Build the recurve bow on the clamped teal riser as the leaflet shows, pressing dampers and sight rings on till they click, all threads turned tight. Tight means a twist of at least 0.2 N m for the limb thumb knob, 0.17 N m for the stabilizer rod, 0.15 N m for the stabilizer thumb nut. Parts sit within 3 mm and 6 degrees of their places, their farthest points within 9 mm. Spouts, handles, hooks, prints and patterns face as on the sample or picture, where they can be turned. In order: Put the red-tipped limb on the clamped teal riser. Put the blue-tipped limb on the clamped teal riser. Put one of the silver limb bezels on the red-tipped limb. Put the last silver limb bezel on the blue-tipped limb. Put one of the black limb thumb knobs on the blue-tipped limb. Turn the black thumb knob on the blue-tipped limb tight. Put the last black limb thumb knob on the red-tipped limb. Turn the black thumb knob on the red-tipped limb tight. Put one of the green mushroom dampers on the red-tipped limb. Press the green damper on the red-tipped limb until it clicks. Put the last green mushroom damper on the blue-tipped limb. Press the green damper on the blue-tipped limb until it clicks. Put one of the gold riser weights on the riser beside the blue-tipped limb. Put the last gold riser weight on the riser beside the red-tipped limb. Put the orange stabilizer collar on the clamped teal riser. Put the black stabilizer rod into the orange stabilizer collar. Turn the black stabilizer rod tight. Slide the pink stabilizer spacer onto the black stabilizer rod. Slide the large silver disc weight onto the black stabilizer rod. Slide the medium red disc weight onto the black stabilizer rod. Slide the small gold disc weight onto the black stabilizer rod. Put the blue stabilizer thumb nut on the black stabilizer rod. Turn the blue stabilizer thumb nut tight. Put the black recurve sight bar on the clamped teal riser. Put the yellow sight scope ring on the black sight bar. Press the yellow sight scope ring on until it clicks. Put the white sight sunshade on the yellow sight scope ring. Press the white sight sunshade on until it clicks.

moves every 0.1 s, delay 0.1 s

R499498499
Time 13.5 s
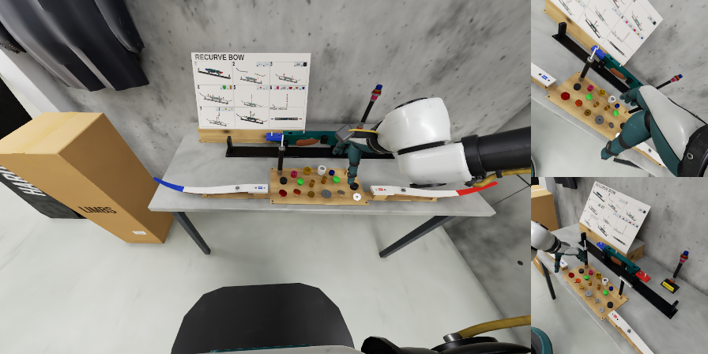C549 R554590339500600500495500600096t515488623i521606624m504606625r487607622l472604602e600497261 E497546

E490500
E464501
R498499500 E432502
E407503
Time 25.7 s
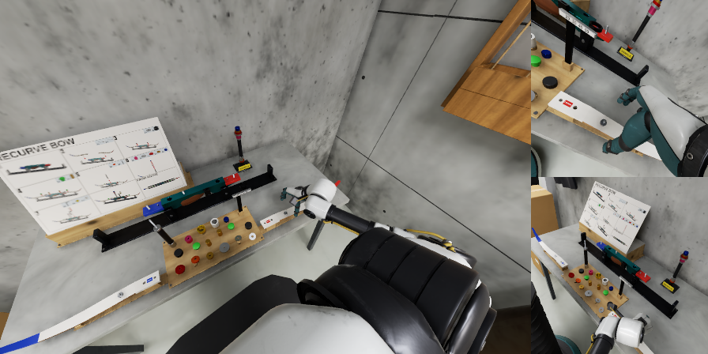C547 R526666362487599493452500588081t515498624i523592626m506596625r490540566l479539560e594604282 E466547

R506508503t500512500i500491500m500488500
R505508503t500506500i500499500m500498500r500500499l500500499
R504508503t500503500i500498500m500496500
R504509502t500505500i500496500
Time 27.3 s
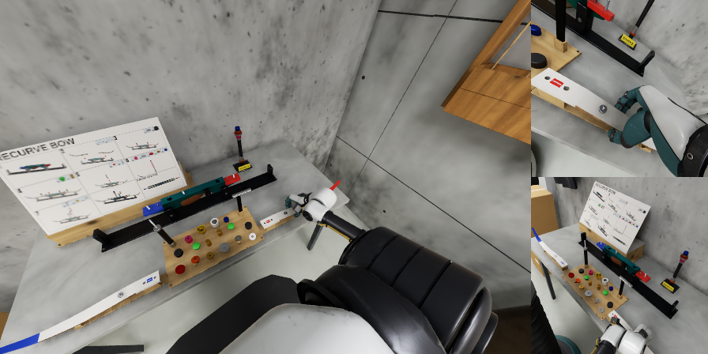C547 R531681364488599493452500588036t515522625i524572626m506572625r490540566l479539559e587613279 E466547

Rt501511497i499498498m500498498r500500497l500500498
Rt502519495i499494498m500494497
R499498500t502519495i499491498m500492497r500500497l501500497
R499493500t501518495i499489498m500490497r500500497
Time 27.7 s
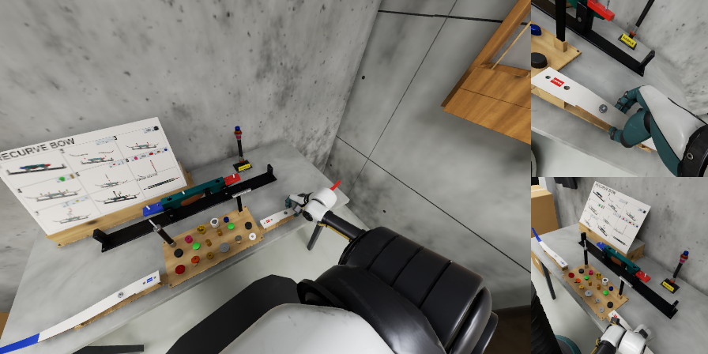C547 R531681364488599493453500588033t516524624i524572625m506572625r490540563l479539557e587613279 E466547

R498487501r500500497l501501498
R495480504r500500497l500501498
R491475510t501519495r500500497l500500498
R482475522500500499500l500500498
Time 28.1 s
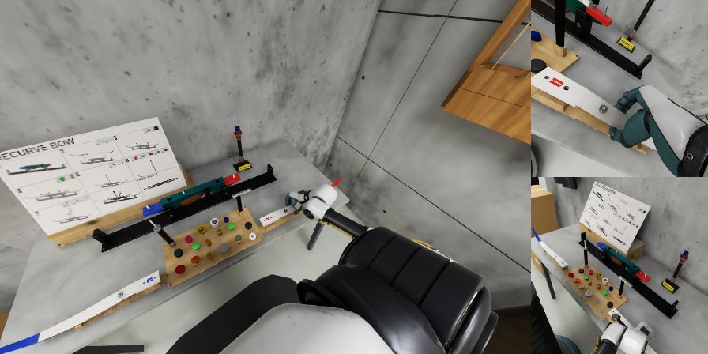C547 R529674366488599493453500588033t515524624i523572625m507572624r490540560l479540554e589610282 E466547

R474479532501500498500t502519495r500501497l500501498
R469481537
R468482538501500498500
R468482538r499501499l500501499
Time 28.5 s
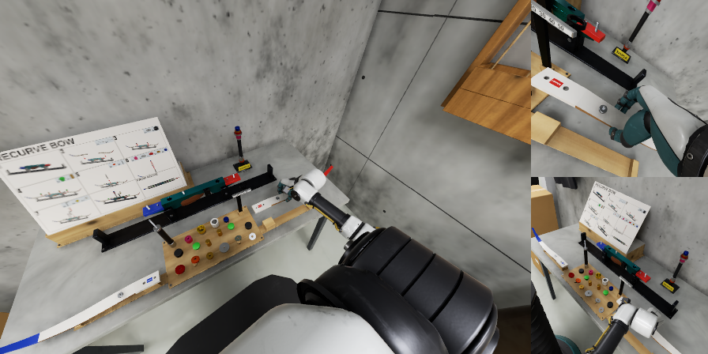C547 R520667379490599494453500588033t515524624i523572625m507572624r490541557l479541552e578616288 E466547

R467483537501500498500
R466483536
R465483535501500498500r500502499l500500499
R464482534
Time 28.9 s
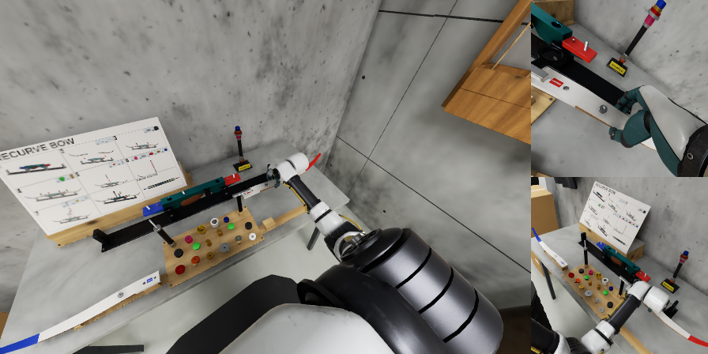C547 R505660396492600495452501588033t515524624i523572625m507572624r490542556l478542551e549621303 E466547

R464482533502500498500
R465479532
R466478530
R470480526501500499500
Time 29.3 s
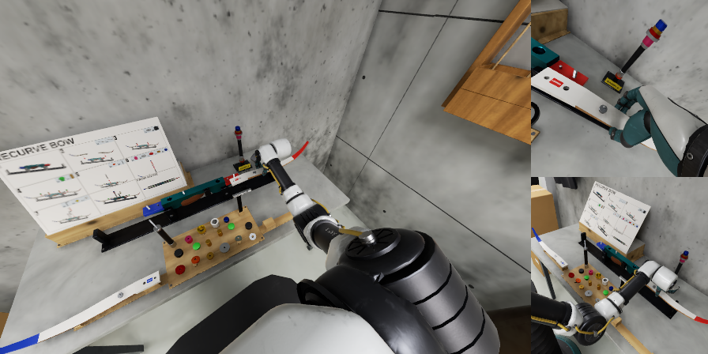C547 R491653410494600496452501588033t515524624i523572625m507572624r490543556l478542551e529615315 E466547

R475486520501500498500
R485496511
R493504504
R499505499
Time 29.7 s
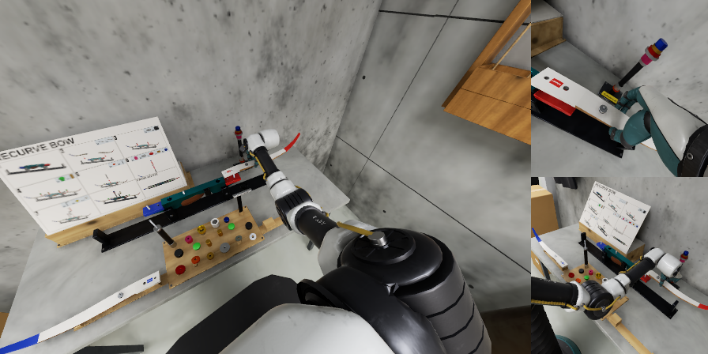C547 R484651415496600496452502588033t515524624i523572625m507572624r490543556l478542551e520608320 E466547

hold
hold
R500498498501500500500
hold
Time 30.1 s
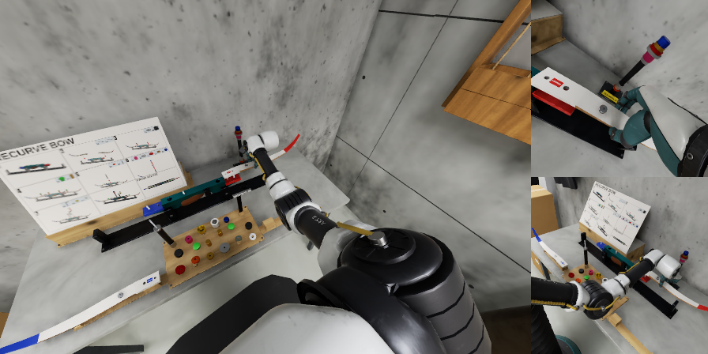C547 R484653416496600496452501588033t515524624i523572625m507572624r490543556l478542551e520608320 E466547

hold
R500500498500501500500
R500503498
R500505498
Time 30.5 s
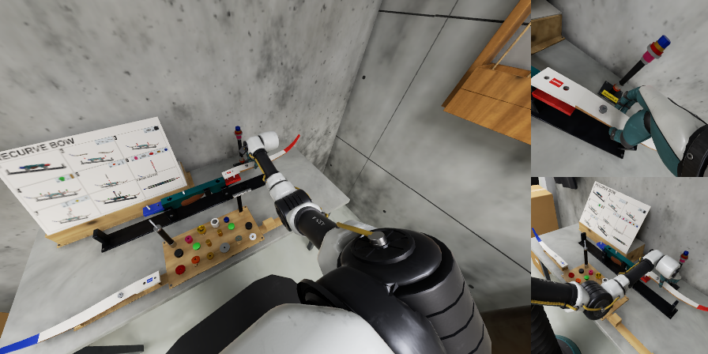C547 R484653416496600497453501588033t515524624i523572625m507572624r490543556l478542551e520609319 E466547

R501503499501500500500
R502501499
R502500499
R502499499
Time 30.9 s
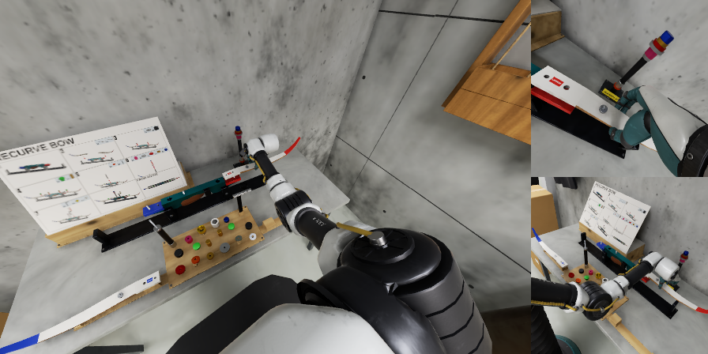C547 R485656416496600497453500588033t515524624i523572625m507572625r490543556l478542551e520609319 E466547

R501500499500500501500
R501502499499500502500
R500503499499500502500
R499503499499500502500
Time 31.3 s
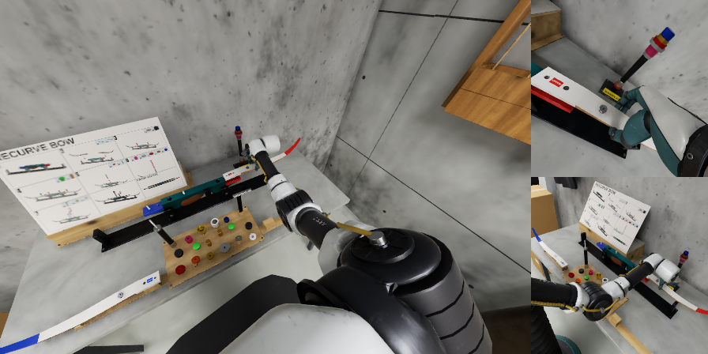C547 R485657416494600496453500588033t515524624i524572625m507572624r490543556l478542551e521609319 E466547

R499503498499500502500
hold
R500499498
hold
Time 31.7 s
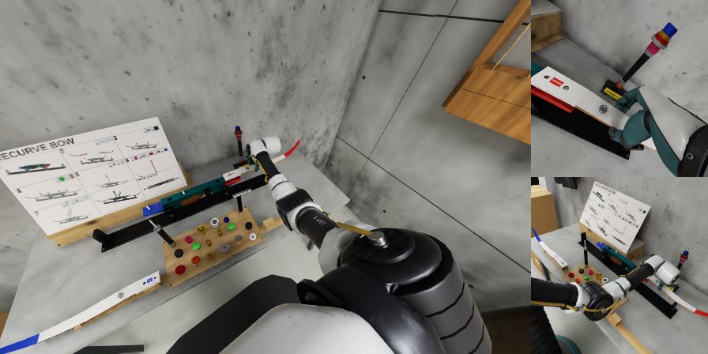C547 R485659416492600495453500588033t515524624i524572625m507572624r490543556l478542551e521609319 E466547

hold
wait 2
R500497497
hold
hold
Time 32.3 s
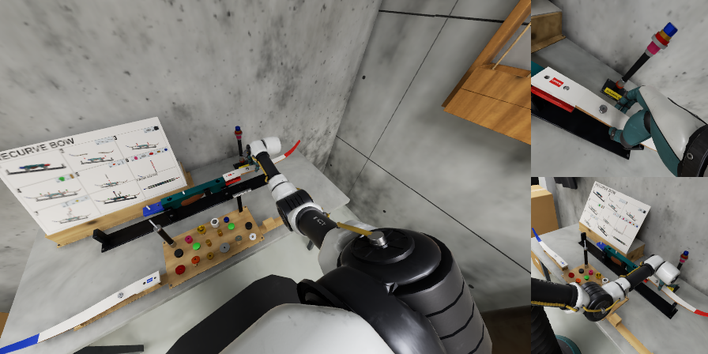C547 R485659415492600495453500588033t515524624i523572625m507572624r490543556l478542551e521609319 E466547

R500497499
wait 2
R500500499500500501500
R500502499
R500505499499500501500
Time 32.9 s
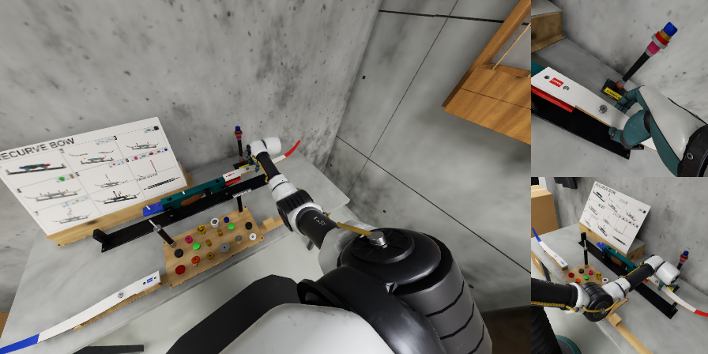C547 R485659415491599495453500588033t515524624i524572625m507572624r490543556l478542551e521609319 E466547

R500506498499500501500
R500506498499500502500
R500505499t502515497i500493499m499493499
R500502499t500505499i500498499m500498499
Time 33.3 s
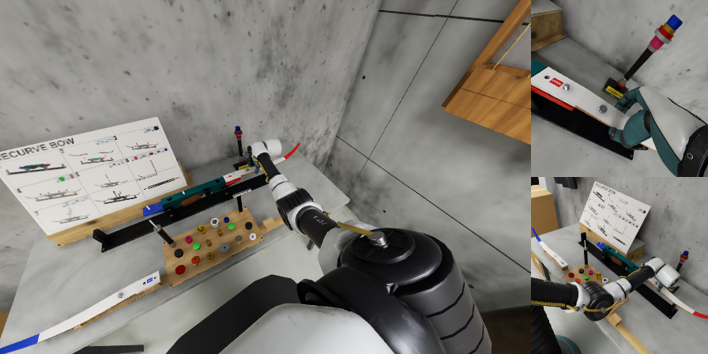C547 R485663415489599494453501588033t515524624i524572625m507572625r490543556l478542551e521608320 E466547

Rt500499500i500501500m500501500
Rt500497500i500503500m500503500
Rt500495500i500505500m500505500
Rt500493500i500505500m500505500r500498504l501499504
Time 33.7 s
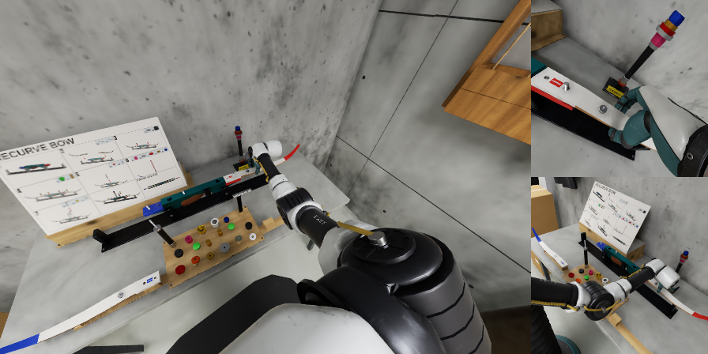C547 R485663416489599494453500588037t515522624i524574625m506574625r490543556l478542551e521608320 E466547

Rt500495500i500503500m500503500r500499503l500499503
Rr500498506l501498506
Rr500500504l500499503
Rr500500504l500500503
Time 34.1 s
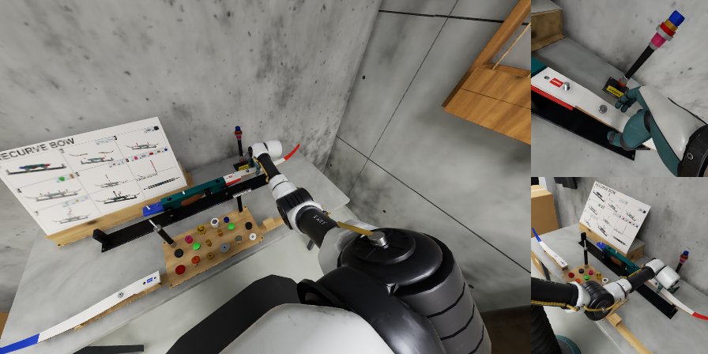C547 R485663416489599494453500588048t515516624i524578625m506578625r490542560l478540555e521608320 E466547

Rr500500502l500500502
Rr500500502
Rl501500501
Rr500499501l501500501
R500495499t500498500i500502500m500502500r500499501
R500489498r500499501
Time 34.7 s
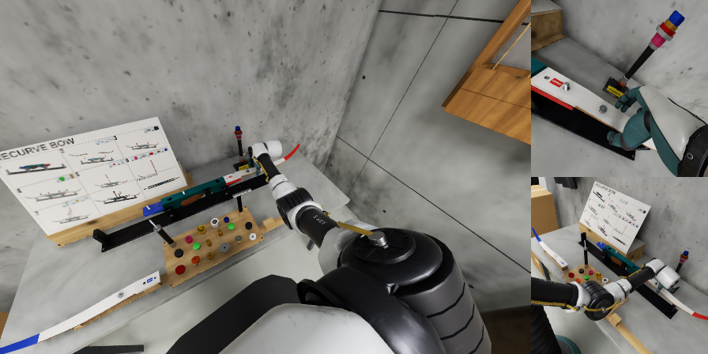C547 R485663416489599494453500588048t515515624i524578625m506578625r490541565l479539559e521608320 E466547

R503481494500501500500
R508475487500504499500
R516477475500509497500r500500501
R523485462500513496500
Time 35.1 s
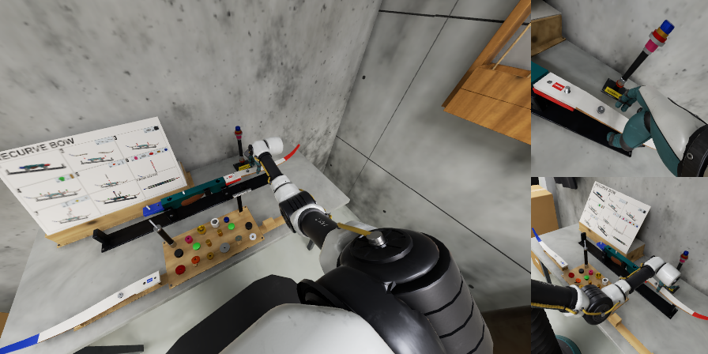C547 R486657414489599494455501589051t515514624i524580625m506580625r490540565l479539559e524611318 E466547

R529494453500516496500
R532499450500517496500
R532502450500518496500
R531503450500517495500
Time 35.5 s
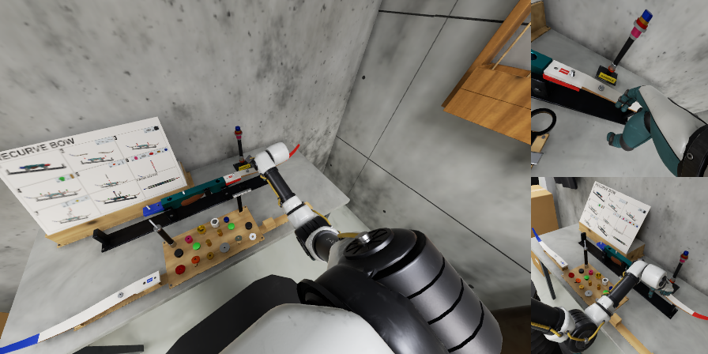C547 R497654397493600497475502597052t515514624i524580625m506580625r490540566l479539559e536624303 E466547

R531504450499517495500
R531505450499517495500
R531505449499517495500
R531505449499518495500
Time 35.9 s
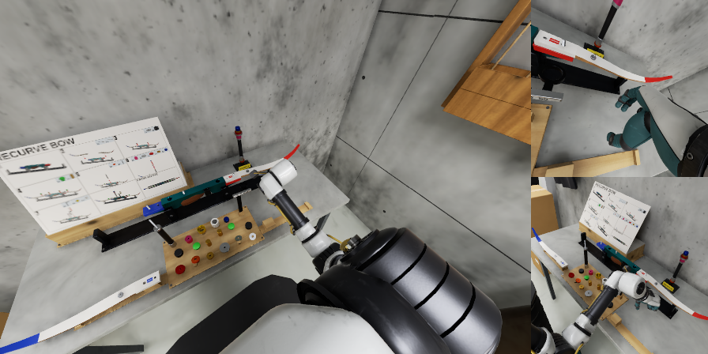C547 R510655377499600498499502600052t515514624i524580625m506580625r490540566l479539559e548630286 E466547

R531505450500518495500
R531506450500517495500
R529505453499516495500
R526504458499515496500
